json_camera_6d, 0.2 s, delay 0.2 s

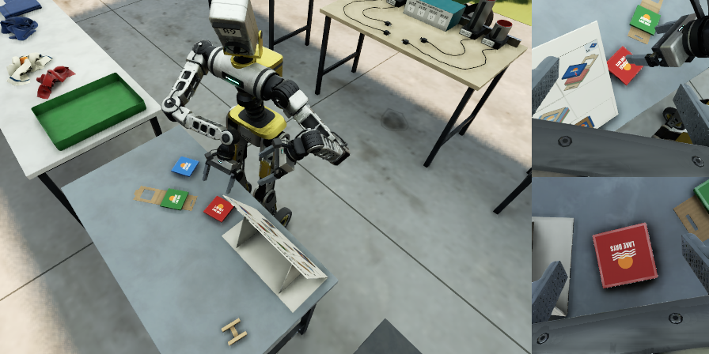R -200 29 1350, -30 88 38, -84 -43 33, 110. L -12 -31 1140, -75 38 54, 2 -81 59, 110. Base. Camera 1256, 0 -61 -79
{"right": {"position": [-0.200, 0.029, 1.350], "rotation": [-0.450, 0.215, -0.867, -0.840, -0.432, 0.328], "gripper": 0.110}, "left": {"position": [-0.012, -0.031, 1.140], "rotation": [-0.659, -0.454, -0.600, 0.017, -0.806, 0.592], "gripper": 0.110}, "base": [0.000, 0.000, 0.000]}

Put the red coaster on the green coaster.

{"right": {"position": [-0.194, 0.031, 1.348], "rotation": [-0.442, 0.216, -0.870, -0.847, -0.420, 0.326], "gripper": 0.110}, "left": {"position": [-0.012, -0.032, 1.140], "rotation": [-0.658, -0.455, -0.600, 0.017, -0.806, 0.592], "gripper": 0.110}, "base": [0.000, 0.000, 0.000]}
